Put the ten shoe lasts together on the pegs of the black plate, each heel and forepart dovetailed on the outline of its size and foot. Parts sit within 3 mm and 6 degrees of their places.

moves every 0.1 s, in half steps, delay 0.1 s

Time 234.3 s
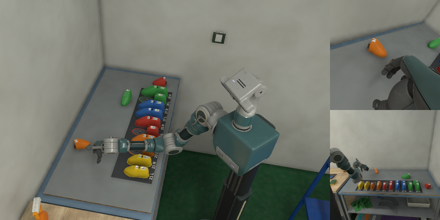C543 R429849530478597493467499594056t515511625i523582626m506582625r490540566l478539559e531815529

R432506435497486508500e449480460
R449512447497488508500e463482467
R468516465498492506500
R487510483
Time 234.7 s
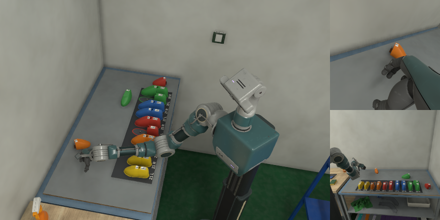C543 R415851517474596489458499591056t515511625i523582626m506582625r490540566l478539559e520811521

hold
hold
hold
hold
hold
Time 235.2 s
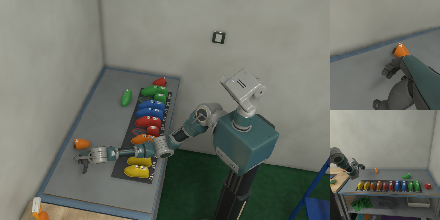C543 R414852516474596488457499590056t515511625i523582626m506582625r490540566l478539559e519811520

hold
R504498501
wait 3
B499498500
B497493500
B494485500
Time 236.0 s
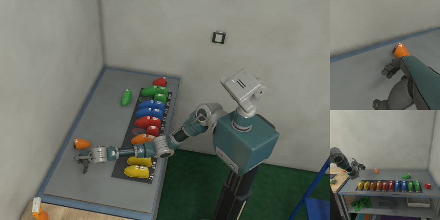C543 R414852516474596488457499590056t515511625i523582626m506582625r490540566l478539559e519811520

B491476500
B488469501
B485463501
B483459501
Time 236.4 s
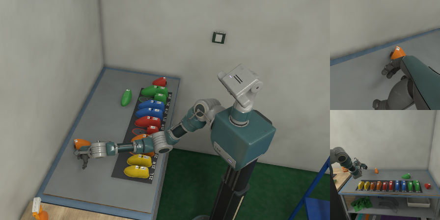C543 R411852526474596488457499590056t515511625i523582626m506582625r490540566l478539559e516811530

B482456501
B482455501
B482455501
B483456501
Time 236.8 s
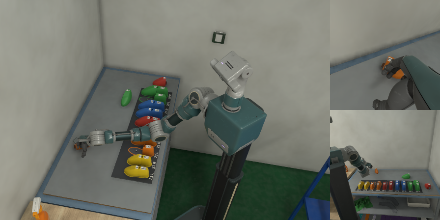C543 R407852545474596488457499590056t515511625i523582626m506582625r490540566l478539559e512811549

B484459501
B485463501
B487468501
B490474500
